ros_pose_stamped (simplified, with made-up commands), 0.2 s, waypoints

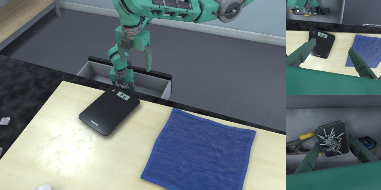R 355 -267 42, -1 0 -100, -40 92 0, 84. L 470 -78 401, 0 0 -100, 0 100 0, 104. Base. Camera 1013 358 993, -53 -41 -74, -55 84 -7
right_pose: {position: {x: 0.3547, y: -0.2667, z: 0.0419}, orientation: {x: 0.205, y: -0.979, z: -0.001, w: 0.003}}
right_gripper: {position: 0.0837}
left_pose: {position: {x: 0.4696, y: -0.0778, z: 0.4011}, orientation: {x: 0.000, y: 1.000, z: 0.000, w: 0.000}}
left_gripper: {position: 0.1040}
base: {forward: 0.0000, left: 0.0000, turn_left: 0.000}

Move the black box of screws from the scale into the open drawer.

right_pose: {position: {x: 0.3553, y: -0.2668, z: 0.0429}, orientation: {x: 0.205, y: -0.979, z: 0.000, w: 0.003}}
right_gripper: {position: 0.0948}
left_pose: {position: {x: 0.4697, y: -0.0779, z: 0.4011}, orientation: {x: 0.000, y: 1.000, z: 0.000, w: 0.000}}
base: {forward: -0.0004, left: -0.0003, turn_left: 0.000}
